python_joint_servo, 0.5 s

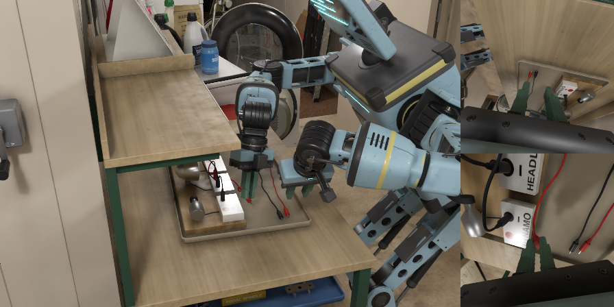R joints 125 -9 -89 67 86 -74 -38, 539 174 71, 18 26 -95, -89 -37 -27, 10. L joints 149 75 -107 106 126 -82 -59, 457 329 156, 0 -51 -86, 100 0 0, 28. Torso joints 349. Base. Camera 803 1339 814, -16 -87 -46, -98 20 -2
right.servo_j([2.174, -0.159, -1.561, 1.164, 1.509, -1.294, -0.656])
right.gripper.move(0.010)
left.servo_j([2.606, 1.301, -1.863, 1.846, 2.197, -1.433, -1.031])
left.gripper.move(0.028)
torso.move(0.349)
base.move(0.000, 0.000, 0.000)

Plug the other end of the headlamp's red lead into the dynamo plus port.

right.servo_j([2.271, -0.178, -1.655, 1.246, 1.417, -1.312, -0.807])
right.gripper.move(0.000)
left.servo_j([2.608, 1.301, -1.861, 1.846, 2.198, -1.436, -1.029])
torso.move(0.348)
